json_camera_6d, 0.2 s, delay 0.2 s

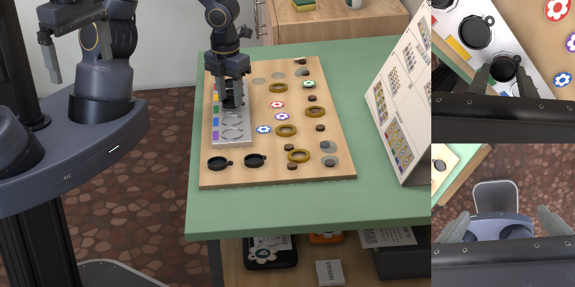R -239 -142 1221, 9 87 49, -62 43 -65, 110. L 37 -111 1690, 9 87 49, 74 27 -62, 43. Camera 1583, -9 -87 -49
{"right": {"position": [-0.239, -0.142, 1.221], "rotation": [0.779, 0.243, -0.579, -0.621, 0.432, -0.654], "gripper": 0.110}, "left": {"position": [0.037, -0.111, 1.690], "rotation": [0.671, -0.417, 0.613, 0.736, 0.271, -0.621], "gripper": 0.043}}

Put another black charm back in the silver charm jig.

{"right": {"position": [-0.239, -0.142, 1.221], "rotation": [0.778, 0.244, -0.580, -0.622, 0.431, -0.654], "gripper": 0.110}, "left": {"position": [0.037, -0.102, 1.695], "rotation": [0.672, -0.416, 0.613, 0.735, 0.272, -0.621], "gripper": 0.054}}
